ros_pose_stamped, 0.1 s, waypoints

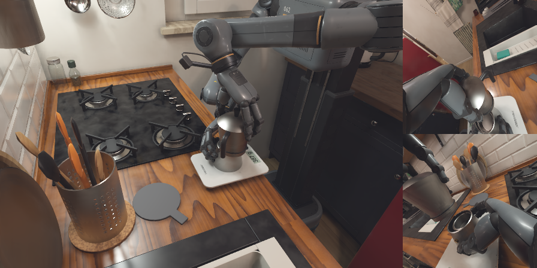R 520 256 45, -3 91 -40, 100 3 1, 71, tips 17 3 124, 27 88 125, 6 91 124, -14 43 56. L 535 308 176, 0 0 -100, 38 -93 0, 80, tips 16 1 124, 28 -99 125, 6 -94 125, -13 -42 59. Camera 827 773 536, -32 -75 -58, -92 38 2
right_pose: {position: {x: 0.5202, y: 0.2555, z: 0.0446}, orientation: {x: -0.581, y: -0.604, z: -0.381, w: 0.391}}
right_gripper: {position: 0.0705}
right_thumb: {thumb_x: 0.0169, thumb_y: 0.0029, thumb_z: 0.1238}
right_index: {index_x: 0.0274, index_y: 0.0884, index_z: 0.1246}
right_middle: {middle_x: 0.0056, middle_y: 0.0914, middle_z: 0.1244}
right_ring: {ring_x: -0.0136, ring_y: 0.0427, ring_z: 0.0561}
left_pose: {position: {x: 0.5353, y: 0.3078, z: 0.1758}, orientation: {x: -0.981, y: -0.192, z: 0.001, w: 0.001}}
left_gripper: {position: 0.0803}
left_thumb: {thumb_x: 0.0158, thumb_y: 0.0006, thumb_z: 0.1239}
left_index: {index_x: 0.0283, index_y: -0.0986, index_z: 0.1251}
left_middle: {middle_x: 0.0056, middle_y: -0.0939, middle_z: 0.1250}
left_ring: {ring_x: -0.0134, ring_y: -0.0416, ring_z: 0.0594}

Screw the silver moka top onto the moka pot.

right_pose: {position: {x: 0.5201, y: 0.2554, z: 0.0443}, orientation: {x: -0.582, y: -0.604, z: -0.381, w: 0.390}}
right_gripper: {position: 0.0560}
right_thumb: {thumb_x: 0.0190, thumb_y: 0.0366, thumb_z: 0.1204}
right_index: {index_x: 0.0264, index_y: 0.0724, index_z: 0.1240}
right_middle: {middle_x: 0.0056, middle_y: 0.0743, middle_z: 0.1224}
right_ring: {ring_x: -0.0134, ring_y: 0.0424, ring_z: 0.0570}
left_pose: {position: {x: 0.5254, y: 0.2812, z: 0.1730}, orientation: {x: -0.978, y: -0.209, z: 0.003, w: 0.000}}
left_gripper: {position: 0.0660}
left_thumb: {thumb_x: 0.0178, thumb_y: -0.0224, thumb_z: 0.1249}
left_index: {index_x: 0.0278, index_y: -0.0860, index_z: 0.1271}
left_middle: {middle_x: 0.0056, middle_y: -0.0804, middle_z: 0.1240}
left_ring: {ring_x: -0.0134, ring_y: -0.0416, ring_z: 0.0589}
